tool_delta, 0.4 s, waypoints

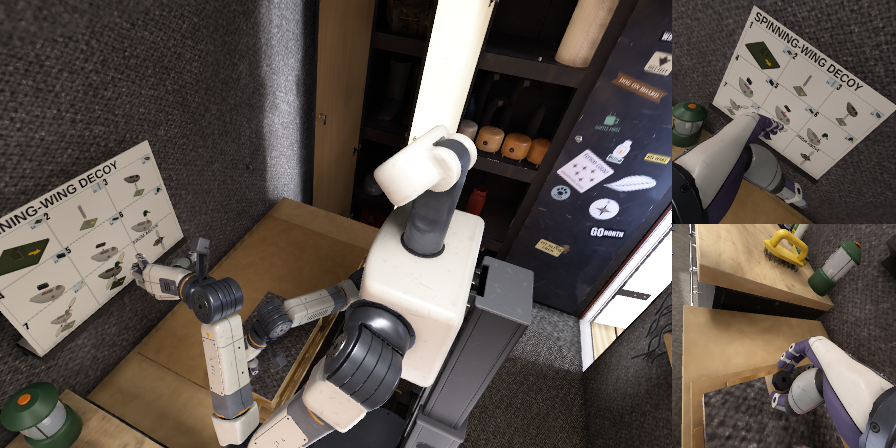R -189 993 507, 0 100 0, -92 0 -39, 36, tips 15 21 124, 23 73 125, 6 72 125, -10 40 66, -21 39 59. L -330 620 588, -25 36 90, 96 3 26, 96, tips 15 12 123, 21 -106 124, 4 -106 125, -13 -107 122, -28 -104 102. Base. Camera 1841, 4 65 76, 100 -7 0

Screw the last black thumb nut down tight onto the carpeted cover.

R498499500499499420501t500501500i500500500m500500500r500500500l500500500 L500500500 B500500500
